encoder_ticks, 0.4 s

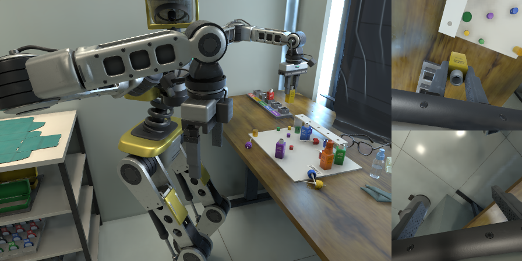R joints 33 102 -15 128 -71 98 -146, 282 -370 287, 0 0 -100, 0 100 0, 110. L joints 108 86 -111 109 -90 86 -23, 364 426 171, 1 0 -100, -71 -70 0, 27. Torso joints 387. Base. Camera 451 -810 569, -36 82 -44, 92 38 -3
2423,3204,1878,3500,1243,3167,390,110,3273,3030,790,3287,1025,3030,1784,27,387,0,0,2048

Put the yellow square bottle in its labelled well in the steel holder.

2420,3201,1887,3498,1244,3173,391,110,3342,3191,775,3201,981,3093,1517,0,385,0,0,2048
